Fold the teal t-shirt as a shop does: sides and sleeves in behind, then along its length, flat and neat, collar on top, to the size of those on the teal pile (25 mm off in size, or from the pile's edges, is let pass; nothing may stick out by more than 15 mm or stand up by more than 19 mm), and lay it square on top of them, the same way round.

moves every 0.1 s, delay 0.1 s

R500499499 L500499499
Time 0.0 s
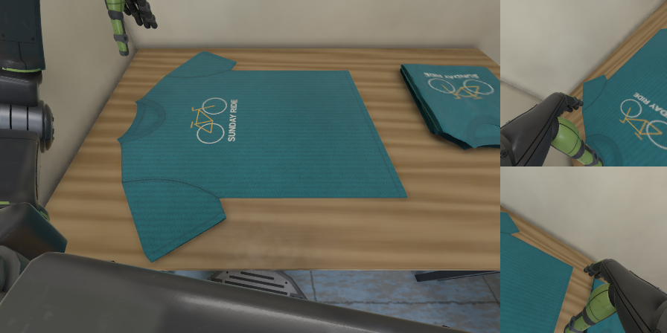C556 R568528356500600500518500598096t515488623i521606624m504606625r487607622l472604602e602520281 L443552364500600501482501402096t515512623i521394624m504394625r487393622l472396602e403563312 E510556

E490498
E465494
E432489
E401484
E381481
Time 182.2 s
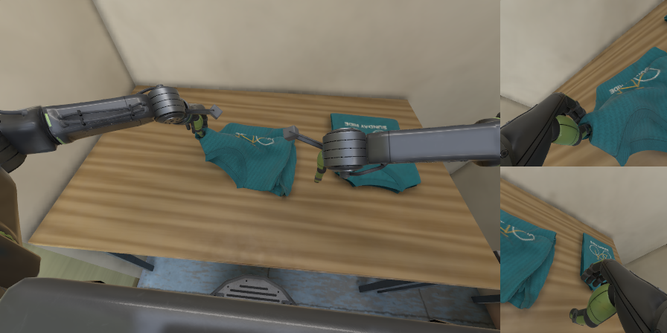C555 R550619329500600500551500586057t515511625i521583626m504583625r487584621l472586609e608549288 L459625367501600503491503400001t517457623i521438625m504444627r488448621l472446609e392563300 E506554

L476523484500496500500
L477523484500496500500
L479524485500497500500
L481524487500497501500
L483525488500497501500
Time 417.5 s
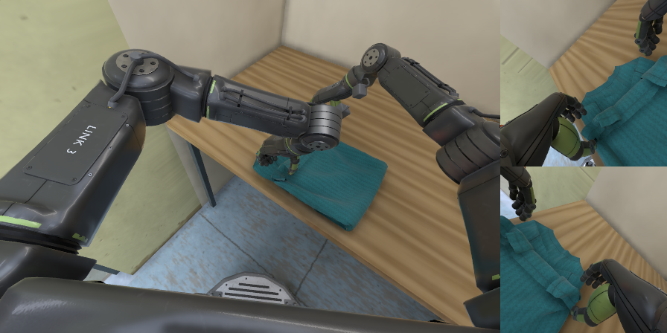C555 R559618375511599491414514549049t515515624i521579625m504579625r487579622l472581609e592566298 L522618333511599491564486424050t515486624i521421625m504421625r487421621l473419609e459550320 E506554

L499498499
R499498499
hold
R499498498501500500500t500491500i500509500m500508500r500508500l500508500 L500499500501500500500t500508500i500492500m500492500r500492500l500492500
R498498496501499501500t500490500i500510500m500509500r500510500l500510499 L501498500502501501500t500509500i500491500m500491500r500490500l500490500
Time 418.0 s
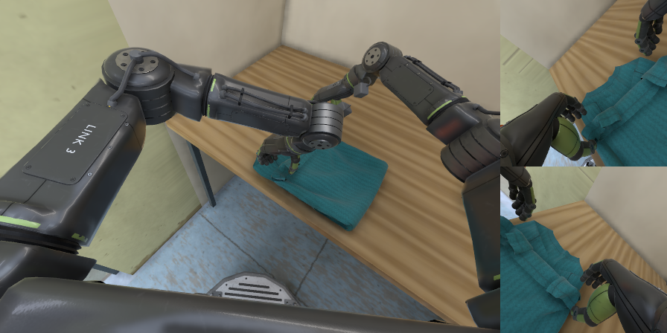C555 R560618375510599491414514549049t515515624i521579625m504579625r487580622l472582609e592565298 L522617333511599491564486424051t515486624i521421625m504420625r487420621l473418609e459549319 E506554

R498497494502498503500 L504497501504502501500e507504499
R497496492504497504500m500503500 L507496502506503502500r500497500e508510499
R497495490505496505500l501500500 L509496503508505503500e512511498
R496495488505494506500l500499501 L511496504510506503500
R497497487505494507500 L511497504511506503500
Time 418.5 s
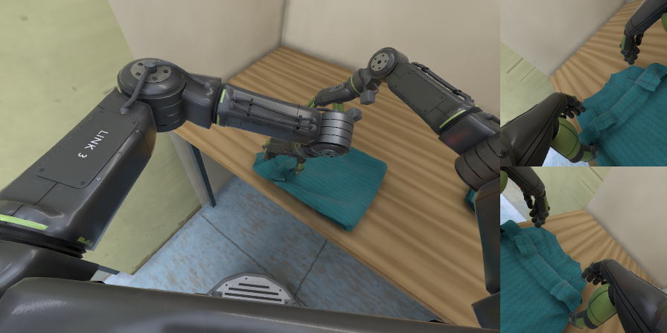C555 R558617371503600498410503544068t515505624i521588625m504588625r487589622l473591609e599568292 L526616336506600503558499419068t515495624i521412625m504412625r487411621l473411609e464552318 E506554

R498496490506494508500l499500500 L510496503512505504500
R499499490506494508500l500501500 L509498501512506504500
R499499492507494507500 L507499500512506504500
R500499494506495506500e505506495 L504499499510505503500e501537498
R501501496503497504500e502506497 L503501498e497542499
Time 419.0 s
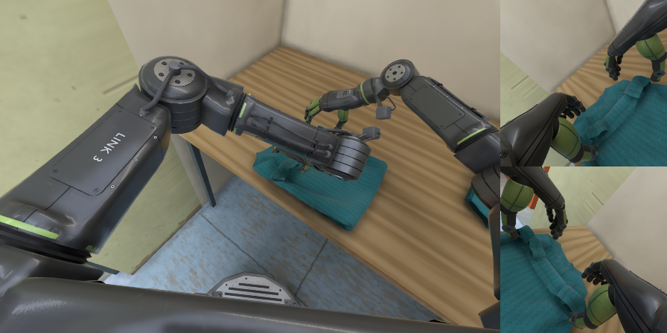C555 R557617368489599510407486533068t515505624i521588625m504588625r487589622l472590609e605573286 L531616338500597524548521415068t515495624i521412625m504412625r487411621l473411609e470557317 E506554

R501504498 L500506498502500500500e500523498
R501508497 L501508498e501513498
R502508497 L501510497e503515497
R501510497 L501511497e501515497
R500510498 L500510498e501514497
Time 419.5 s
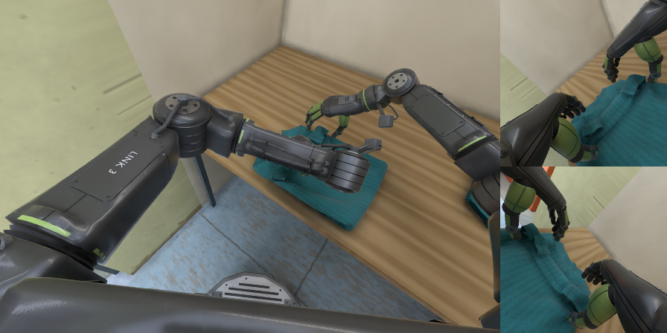C555 R558621367487599511407485532068t515505624i521588625m504588625r487589622l472591609e606576285 L532620337500597525548522415068t515495624i521412625m504412625r487411621l473411609e471567315 E506554

R499507499 L500507499e499510498
R499504499 L499505499e500509498
Le499505499
hold
R499499499
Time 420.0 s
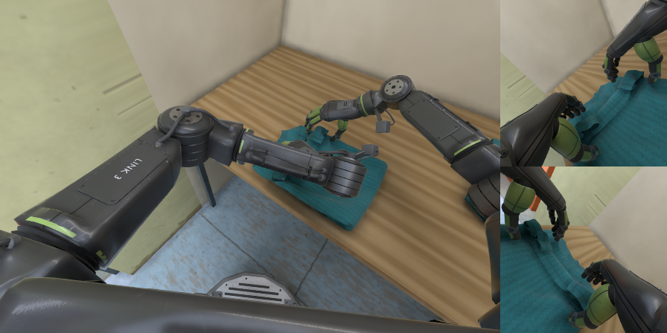C555 R558623367488599511407485532068t515505624i521588625m504588625r487589622l472591609e605577285 L532623337500597525548522415068t515495624i521412625m504412625r487411621l473411609e471571315 E506554

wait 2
R498499500 L498499500e500505499
R497500501 L497500501499500500500e497508499
R495500503500499499500 L495501502e494507500
R494501504 L493501502e494507500
R493501505 L492501503
